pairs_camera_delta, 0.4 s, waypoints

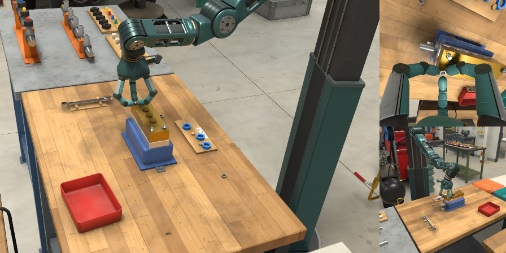R -161 -65 1324, 0 89 46, 21 45 -87, 17, tips 0 -17 136, 14 8 136, -14 8 136. Base. Camera 807, 9 -83 -55

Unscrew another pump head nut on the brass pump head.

position x=+0 y=+0 z=+0 rotation rx=+0.2 ry=-0.5 rz=-0.5 grip=-9 thumb thumb_x=+0 thumb_y=+5 thumb_z=+0 index index_x=-4 index_y=-2 index_z=+0 middle middle_x=+4 middle_y=-2 middle_z=+0 | base forward=+0 left=+0 turn_left=+0.0
